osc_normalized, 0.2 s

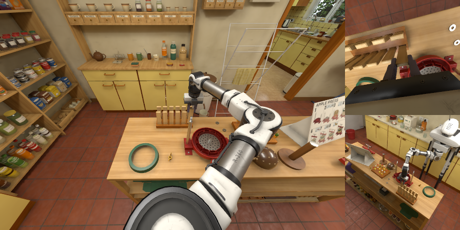R 820 -125 159, 0 1 -100, 2 -100 -1, 29. Base. Head 0 44. Camera 252 0 666, 72 0 -69, 0 -100 0

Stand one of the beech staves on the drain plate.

[-0.060, -0.012, 0.140, 0.001, -0.002, -0.153, 0.62, 0.000, 0.000, 0.000, 0.000, 0.000]
